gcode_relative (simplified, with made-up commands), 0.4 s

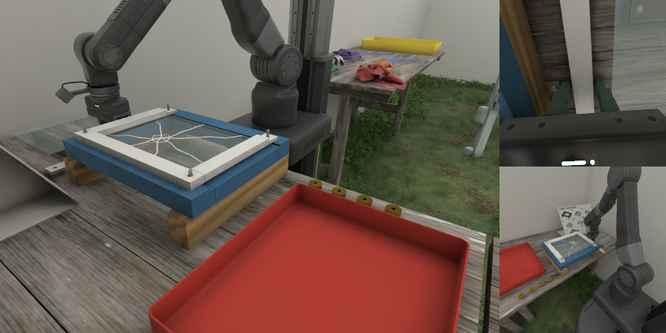R 503 -194 15, 0 0 -100, -1 -100 0, 39. Base. Camera 904 496 336, -73 -51 -46, -58 82 1

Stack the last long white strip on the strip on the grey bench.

G91 G1 X0.1 Y-0.3 Z13.9 A0.0 B0.0 C0.0 S38.4
